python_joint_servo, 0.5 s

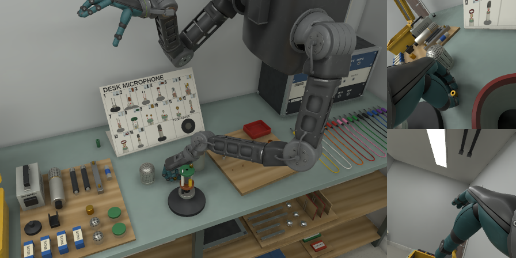R joints 36 15 -29 128 -6 -67 44, 583 -62 629, 76 30 -57, 61 -7 79, 96, tips 15 -12 123, 21 106 124, 4 106 125, -13 107 122. L joints 8 17 -59 88 -11 -49 49, 393 -4 15, 0 -1 -100, -94 34 0, 16, tips 15 -30 124, 24 -62 126, 6 -61 125, -11 -42 58. Torso joints 603. Base. Camera 734 885 1009, -33 -71 -62, -91 41 2
right.servo_j([0.624, 0.262, -0.509, 2.226, -0.105, -1.167, 0.771])
right.gripper.move(0.096)
right.move_thumb(0.015, -0.012, 0.123)
right.move_index(0.021, 0.106, 0.124)
right.move_middle(0.004, 0.106, 0.125)
right.move_ring(-0.013, 0.107, 0.122)
left.servo_j([0.145, 0.300, -1.026, 1.530, -0.189, -0.862, 0.847])
left.gripper.move(0.016)
left.move_thumb(0.015, -0.030, 0.124)
left.move_index(0.024, -0.062, 0.126)
left.move_middle(0.006, -0.061, 0.125)
left.move_ring(-0.011, -0.042, 0.058)
torso.move(0.603)
base.move(0.000, 0.000, 0.000)

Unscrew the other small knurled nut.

left.servo_j([0.152, 0.331, -1.030, 1.612, -0.153, -0.909, 0.802])
left.gripper.move(0.018)
left.move_index(0.024, -0.063, 0.125)
left.move_middle(0.006, -0.064, 0.125)
left.move_ring(-0.010, -0.040, 0.065)
